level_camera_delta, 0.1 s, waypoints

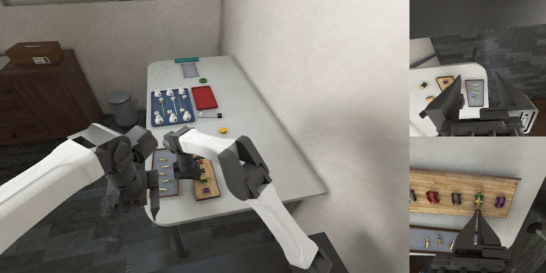R -25 687 429, 1 100 -3, 19 -3 -98, 4. L -168 495 187, -1 100 3, -98 0 -19, 75. Camera 728, 0 71 70, 100 0 0

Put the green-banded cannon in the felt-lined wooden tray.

R499492501500500500497
